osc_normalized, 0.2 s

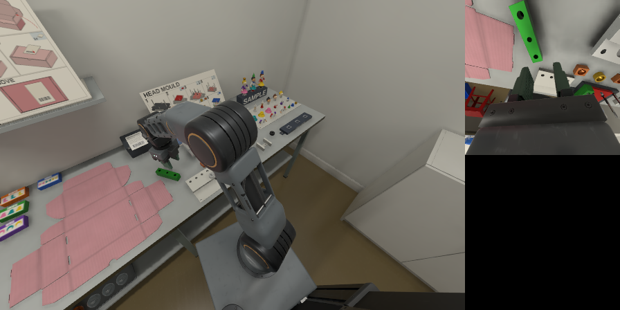R 484 177 106, 0 0 -100, 66 -75 0, 37. Base. Head -27 49. Camera 9 131 611, 58 -30 -76, -45 -89 0

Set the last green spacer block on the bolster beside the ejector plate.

[0.054, 0.157, -0.142, 0.002, -0.001, 0.081, 0.21, 0.000, 0.000, 0.000, 0.000, 0.000]
